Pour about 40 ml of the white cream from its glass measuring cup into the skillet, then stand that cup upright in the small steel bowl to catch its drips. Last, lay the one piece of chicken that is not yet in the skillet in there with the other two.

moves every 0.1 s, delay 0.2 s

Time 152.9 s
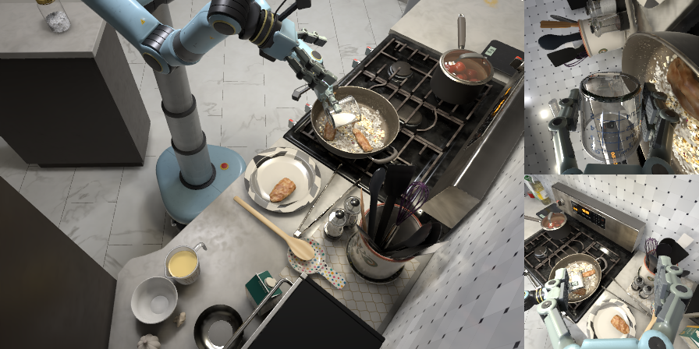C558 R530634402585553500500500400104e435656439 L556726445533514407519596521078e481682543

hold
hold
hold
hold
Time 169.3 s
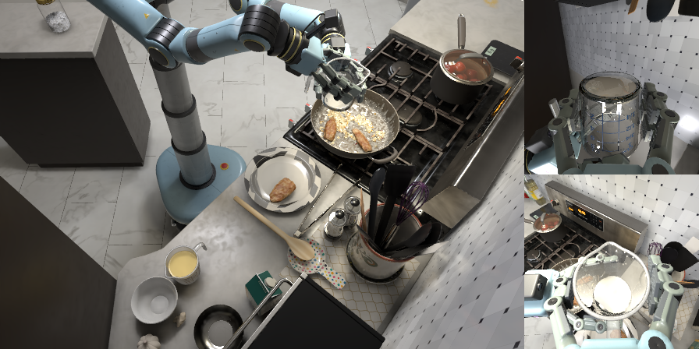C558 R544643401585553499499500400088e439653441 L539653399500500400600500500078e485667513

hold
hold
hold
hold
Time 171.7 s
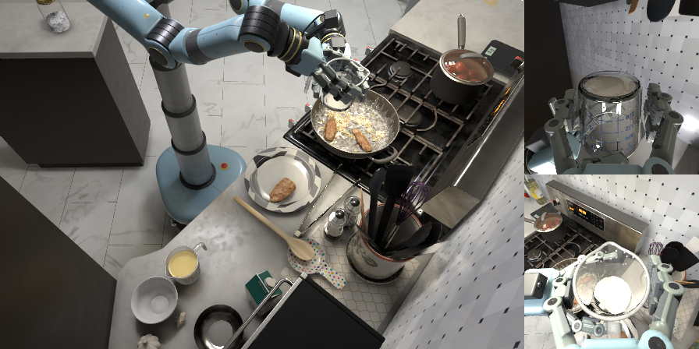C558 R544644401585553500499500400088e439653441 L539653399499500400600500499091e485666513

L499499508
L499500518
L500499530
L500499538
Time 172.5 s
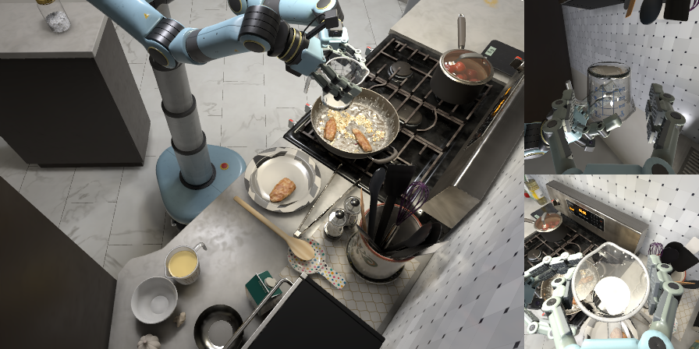C558 R544644401585553500500500400087e439653441 L540653416499501400600501499091e483674523

R481495474500505500500 L498501487509504532500
R474493464500507500500 L497501482511504534483
R469490458500508500500 L496501482512503534500
R466489455500509500500 L496499484513502534500
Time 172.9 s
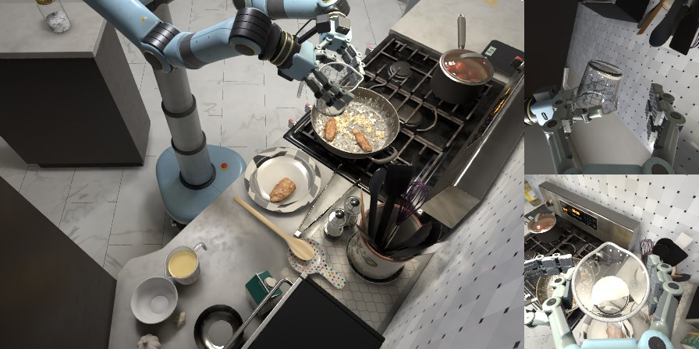C558 R540643395585553496496500400087e437654438 L539653416493509401595532496091e486673524

R465489453500509500500 L495499486514501534500
R465490453500509500500 L494498488515500533500
R465491453500509500500 L494498489516498532500
R465491454500509500500 L494497490517497532500
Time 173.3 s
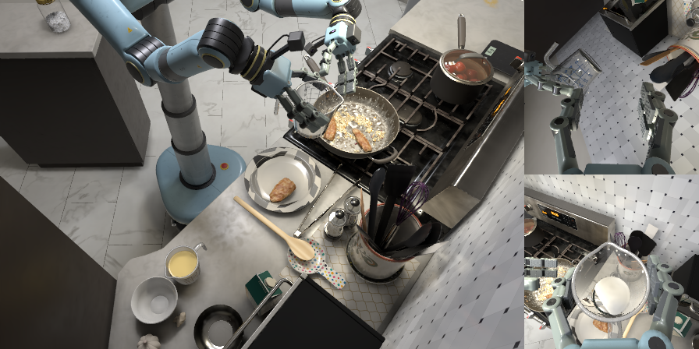C558 R525639375584553485482500402087e429654427 L537654408481523405564577505074e492665516

R465490454499509500500 L493496491518496532500
R465490453499509500500 L492495493519496531500
R465490453500509500500 L492495495520495530500
R465490453500509500500 L492495496521493529500
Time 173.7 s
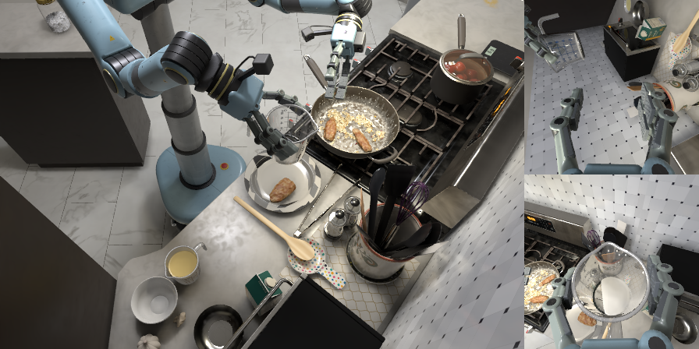C558 R511635355581553475470500405087e419653415 L535653404471535411524593529074e497657510

R465490454500509501500 L492494497522492528500
R465490454500509500500 L492493499523491527500
R465489454499510500500 L492492501524490526500
R464490454499510500500 L491492502524489525500
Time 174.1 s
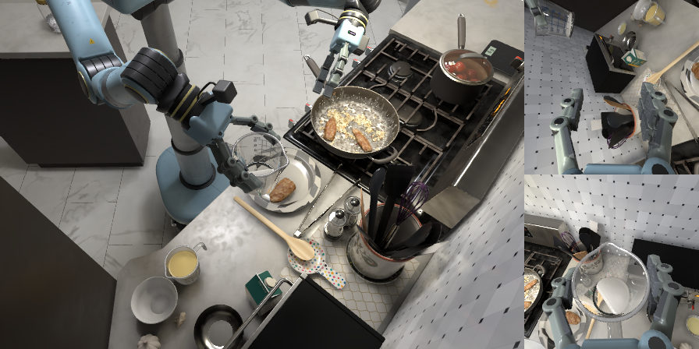C558 R497632336577553465459501409087e410648405 L532651402462548421483581557074e500647504

R464489454499509500500 L490491504524487524500
R465490454500509500500 L491491505525486523500
R465490455500509500500 L491490507526486522500
R466490457500509500500 L492490508526486520500
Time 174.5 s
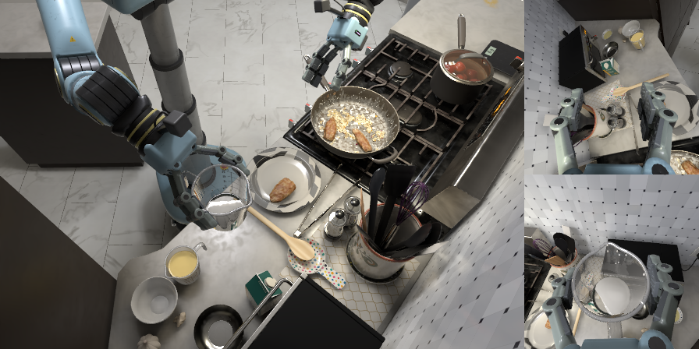C558 R483628316572553456448500415087e402641397 L528648403456559432449546573074e503637500

R470490461499509500500 L492490508526486518500
R476492469499507501500 L492490507522488515500
R484494480500505501500 L494492506516491511500
R490496489 L497496505509495506500
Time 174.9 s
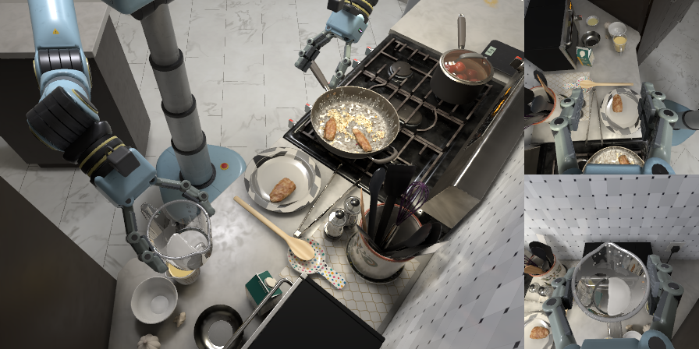C558 R470625299567553447438500422087e397632392 L525644406450568447428501570074e504626496

L499498503504498503500
hold
hold
hold
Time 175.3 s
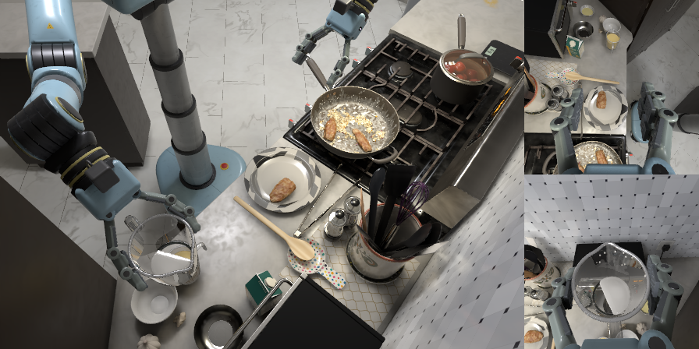C558 R466624294565553445435500424087e397627390 L524643407447570452424487564074e505620495

hold
hold
R500497502
hold
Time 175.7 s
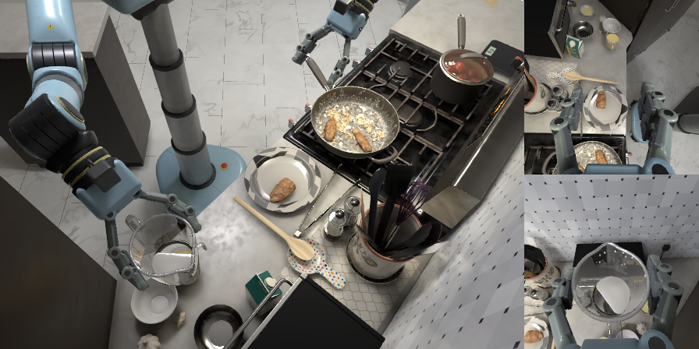C558 R466624294565553445435500424087e397627390 L524643407447570452424487564074e505619495

hold
hold
L499499501
R499499502
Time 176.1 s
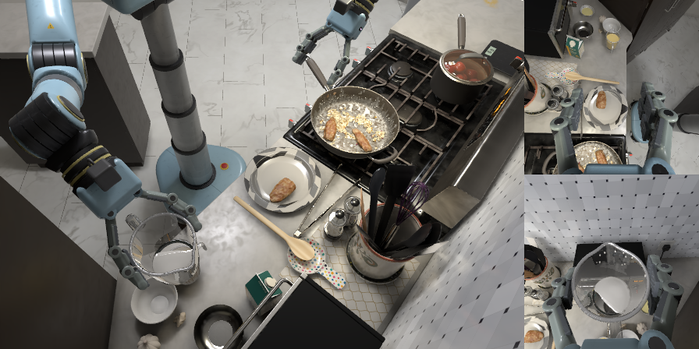C558 R466624294565553445435500424087e397627390 L524643407447570452424487564074e505619495

R499501502 L499502501
R499505501e500507500 L500506501e499508501
R500508501e500511500 L500510501e500513500
R500512501e500515500 L500513501e500516500
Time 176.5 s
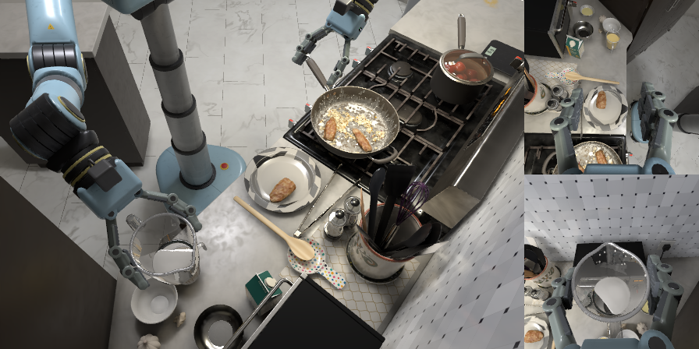C558 R466625294565553445435500424087e397628390 L524643407447570452424487564074e505620495

R500514501e500516500 L500514501e500517500
R499518501e499520500 L499519501e499521500
R499521502e499523500 L499522501e499524500
R499524501e499526500 L499525501e499526500
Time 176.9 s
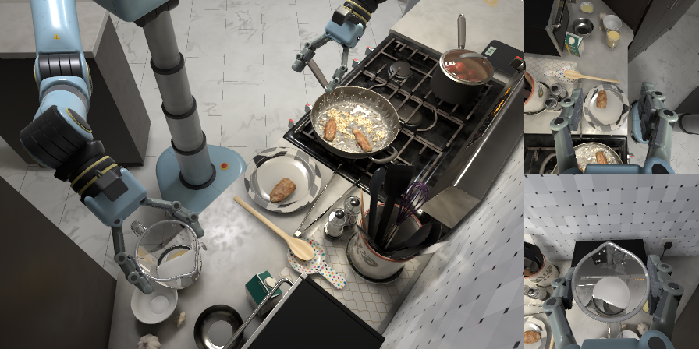C558 R466631294565553445435500424087e397633390 L524650407447570452424487564074e505626495

R500527501e499527501 L500527501e499528500
R500528501e499528501 L500529501e499528500
R499526502e499527501 L500527501e499527500
R499523502e499525500 L500525501e500526500
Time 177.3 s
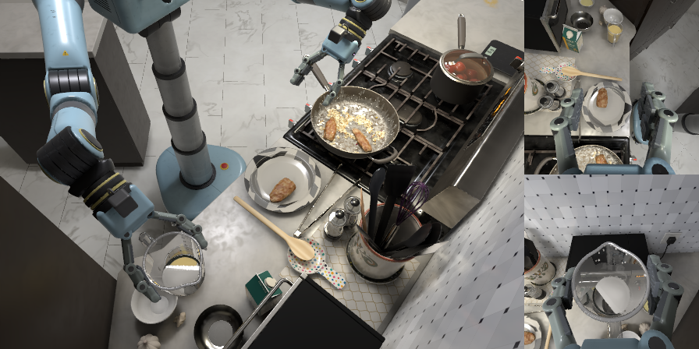C558 R466642294565553445435500424087e397644390 L524661407447570452424487564074e505636495

R499521501e500524500 L499523501e500525500
R500521501e500523500 L499522501e500525500
R500523501e500525500 L500524501e500526500
R499523501e499525500 L500524501e500526500
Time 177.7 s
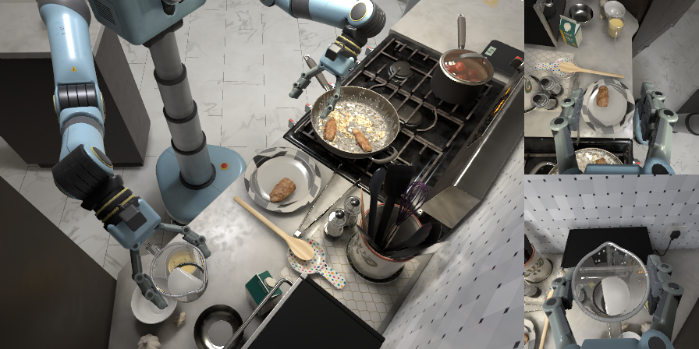C558 R466653294565553445435500424087e397654390 L524671407447570452424487564074e505647495

R499523501e499525500 L500524501e500526500
R499522501e500525500 L499523501e500526500
R500521502e500524500 L499522501e500526500
R500522501e500524500 L500523501e500526500
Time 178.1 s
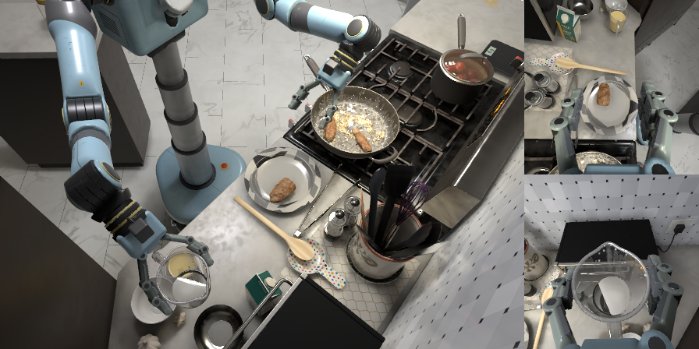C558 R466663294565553445435500424087e397664390 L524681407447570452424487564074e505657495

R499523501e500525500 L500524501e500526500
R499524501e499526500 L500525501e500527500
R499523501e499526500 L499524501e500527500
R500523501e500525500 L499524501e500527500
